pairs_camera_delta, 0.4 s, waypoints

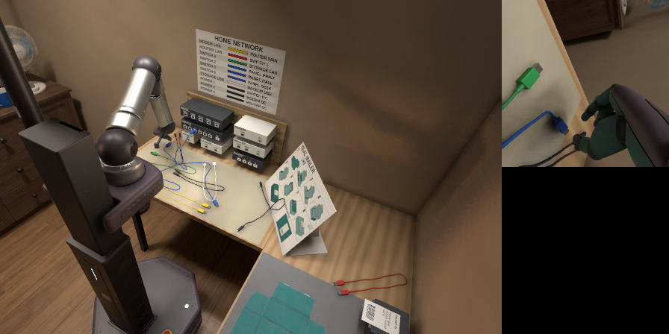R -472 -161 1587, 19 29 94, -90 -34 29, 13, tips 15 27 124, 15 66 126, 7 43 74, -10 40 66, -22 39 60. Base. Camera 997, 9 -76 -64

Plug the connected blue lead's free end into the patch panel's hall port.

position x=-5 y=+33 z=+27 rotation rx=+0.1 ry=-0.5 rz=-0.1 grip=-1 thumb thumb_x=+0 thumb_y=+0 thumb_z=+0 index index_x=+0 index_y=+0 index_z=+0 middle middle_x=+0 middle_y=+0 middle_z=+0 ring ring_x=+0 ring_y=+0 ring_z=+0 little little_x=+1 little_y=+0 little_z=+0 | base forward=+0 left=+0 turn_left=+0.0
